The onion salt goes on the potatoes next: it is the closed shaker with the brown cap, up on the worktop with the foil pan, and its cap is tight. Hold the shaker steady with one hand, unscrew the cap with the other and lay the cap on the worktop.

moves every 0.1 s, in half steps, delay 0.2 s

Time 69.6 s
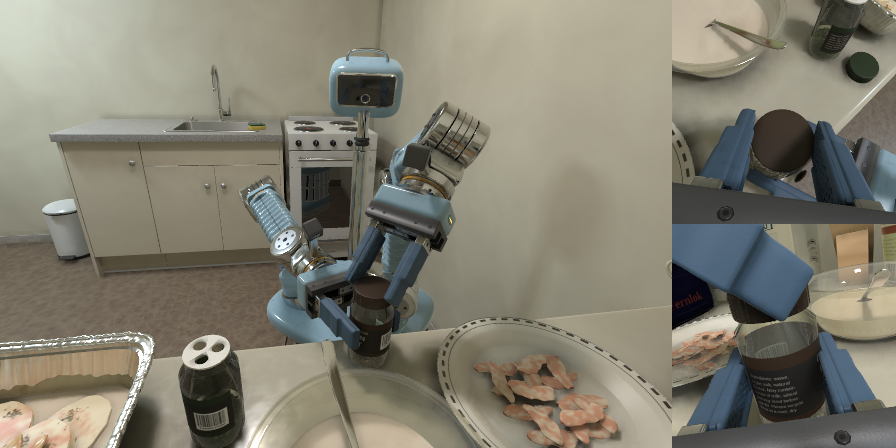C523 R516576335550499413413500450052e458579461 L513563337459570441418500557047e537562441

L505498504500436500500
L504496502499438498500
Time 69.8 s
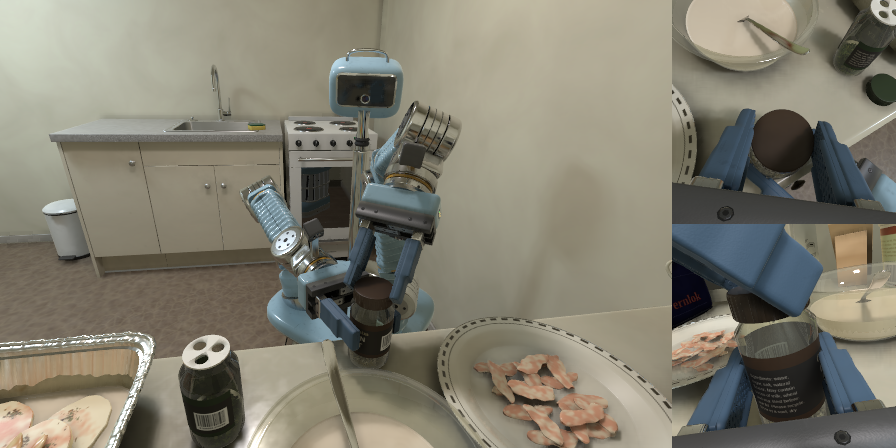C523 R516576335550499413413500450052e458579461 L513563337472570434408499538047e528564443

R499498506 L504498502499446498500e418536487
L505498504499458498500e423540474
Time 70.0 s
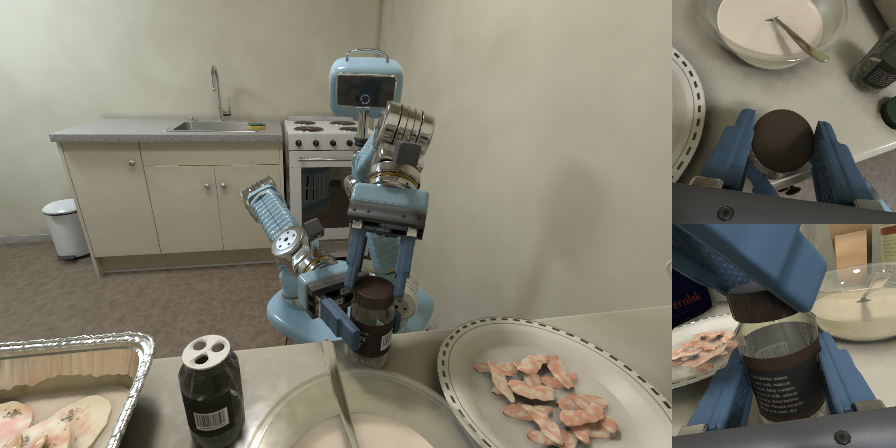C523 R516576335550499413413500450052e458579461 L514562337487570430402500518047e520566444

L505498504499472498510e432540470
L502498503499484498500
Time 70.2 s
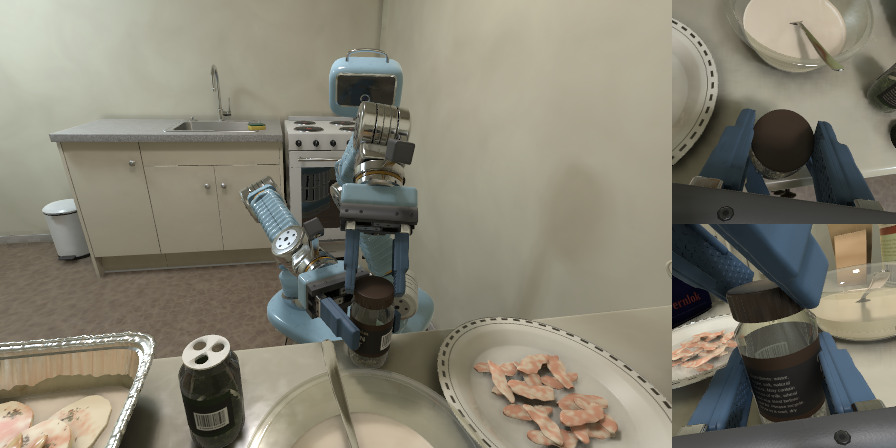C523 R516576335550499413413500450052e458579461 L514562337497570429400499503047e512570442

hold
L500496503
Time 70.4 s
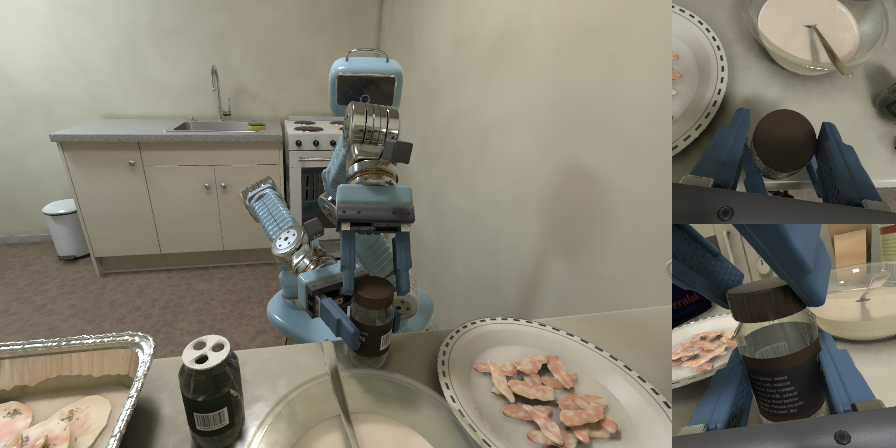C523 R516576336549500413413500451052e457579461 L514563337502570428400500497057e508573440

L500496503500504500500
L498496501500516500500
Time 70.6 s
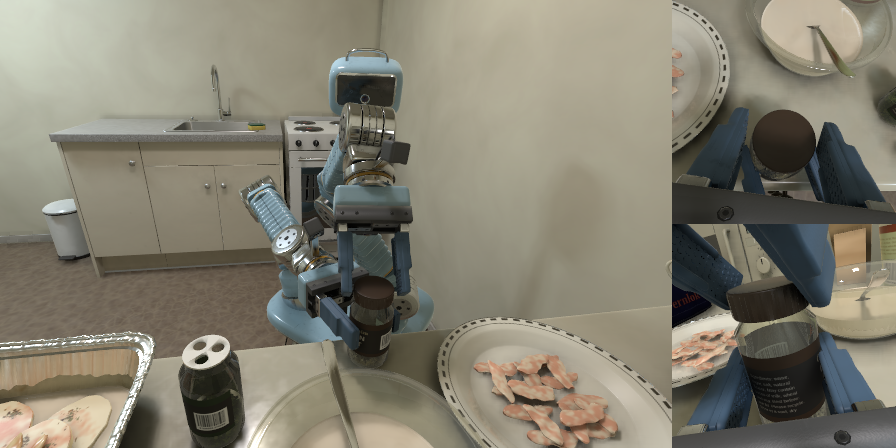C523 R516576336549500413413500451052e457579461 L514563337503570428400500496057e507573440

L498496501500534500500
L497496502500558500500
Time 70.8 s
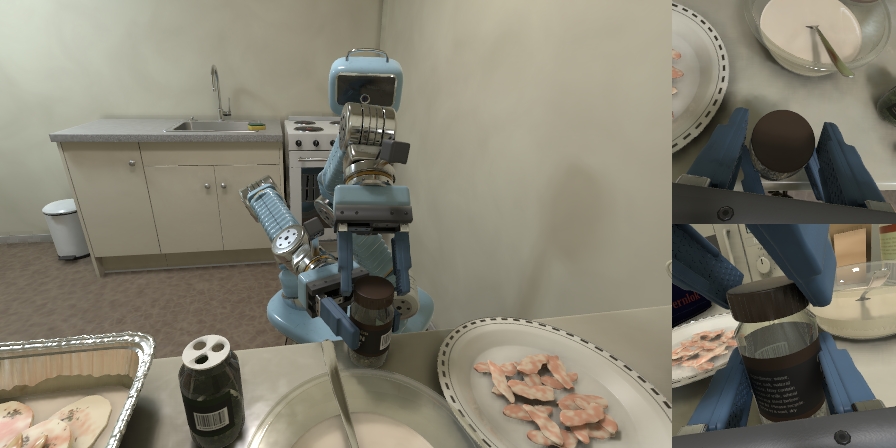C523 R516576336550500413413500450052e457579461 L514563337500570428400500500057e508572440

L493498505500576500500
L495496506500586500500e603462486
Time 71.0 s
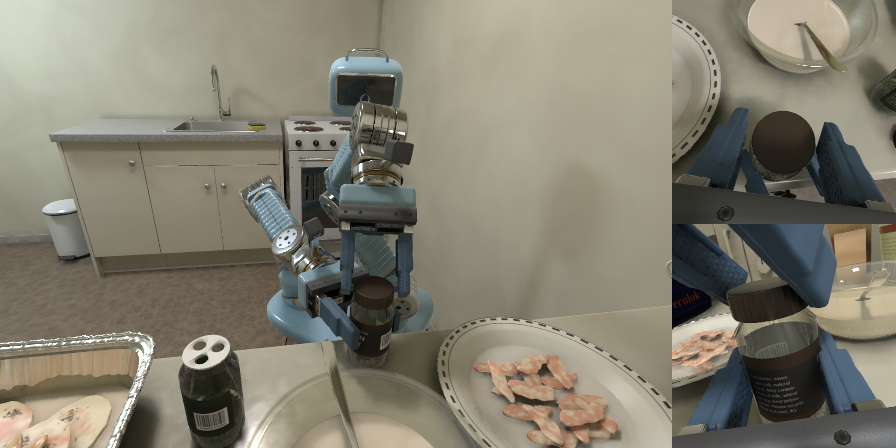C523 R516576336550500413413500450052e457579461 L513563336488570430401500517057e514569441

L493496505500588500500e607474461
L493498505500588500500e608488434
